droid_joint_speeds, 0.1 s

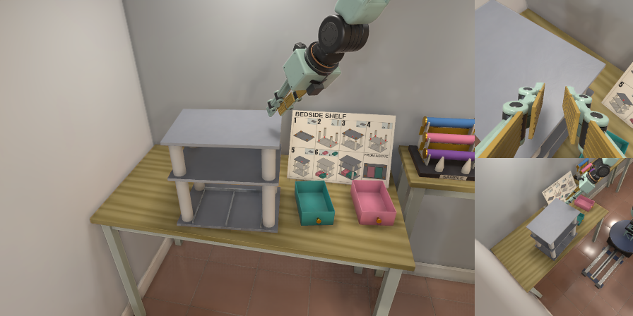R joints 35 26 126 14 -12 4, 677 -476 437, 50 -41 -76, -77 -62 -16, 30. Torso joints 219. Base. Camera 554 497 876, 22 -81 -54, -97 -23 -5

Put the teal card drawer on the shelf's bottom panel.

[0.03, 0.05, 0.36, 0.24, -0.40, 0.12, 0.83, 0.000, 0.000, 0.000, 0.00]
